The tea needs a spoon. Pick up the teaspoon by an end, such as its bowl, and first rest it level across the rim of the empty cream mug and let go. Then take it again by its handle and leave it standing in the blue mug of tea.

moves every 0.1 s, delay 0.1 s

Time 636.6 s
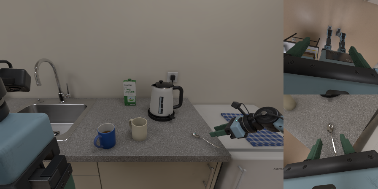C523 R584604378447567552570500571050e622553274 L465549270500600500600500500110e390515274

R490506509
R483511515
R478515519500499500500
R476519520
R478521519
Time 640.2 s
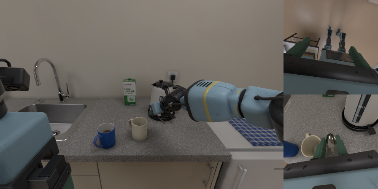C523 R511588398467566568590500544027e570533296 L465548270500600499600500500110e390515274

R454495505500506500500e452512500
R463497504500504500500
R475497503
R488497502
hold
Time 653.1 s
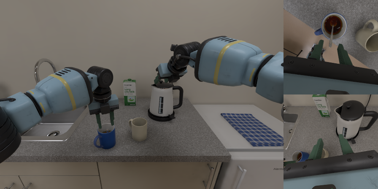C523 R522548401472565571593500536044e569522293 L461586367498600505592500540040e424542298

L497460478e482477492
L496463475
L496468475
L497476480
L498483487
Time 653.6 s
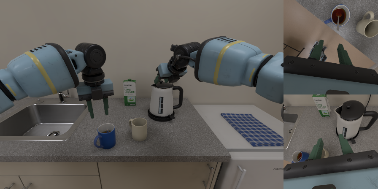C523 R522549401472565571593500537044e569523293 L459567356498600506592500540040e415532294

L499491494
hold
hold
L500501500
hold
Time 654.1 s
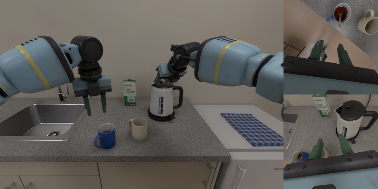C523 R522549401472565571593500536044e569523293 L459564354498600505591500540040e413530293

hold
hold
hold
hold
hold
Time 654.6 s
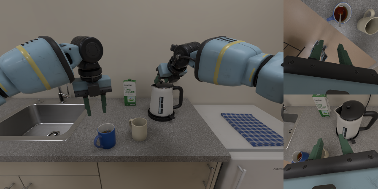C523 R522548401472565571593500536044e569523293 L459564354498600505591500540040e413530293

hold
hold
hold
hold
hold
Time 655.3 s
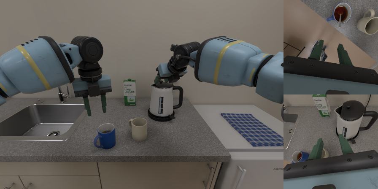C523 R522549401472565571593500536044e569523293 L459564354498600505591500540040e413530293

done
